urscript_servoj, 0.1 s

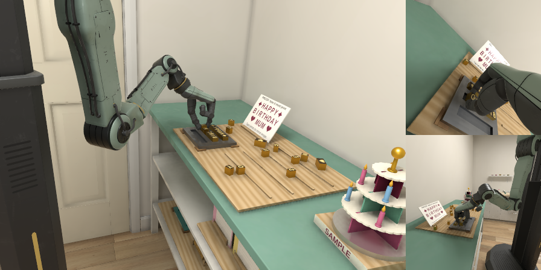R joints -23 2 115 -36 -89 38, 555 74 51, 5 -18 -98, 90 -42 12, 7, tips 20 38 149, 21 74 150, 9 54 76, -13 52 68. Torso joints 635. Base. Camera -246 -674 452, 68 63 -38, 70 -71 6
servoj([-0.4091, 0.0380, 1.9994, -0.6346, -1.5549, 0.6591])
rq_move(239)
set_thumb([0.020, 0.038, 0.149])
set_index([0.021, 0.074, 0.150])
set_middle([0.009, 0.054, 0.076])
set_ring([-0.013, 0.052, 0.068])
set_torso([0.635])
set_base([0.000, 0.000, 0.0000])

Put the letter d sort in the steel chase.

servoj([-0.3847, 0.0552, 1.9934, -0.5953, -1.5862, 0.6283])
rq_move(255)
set_thumb([0.021, 0.047, 0.146])
set_index([0.022, 0.064, 0.147])
set_middle([0.009, 0.055, 0.076])
set_base([0.000, 0.000, 0.0003])
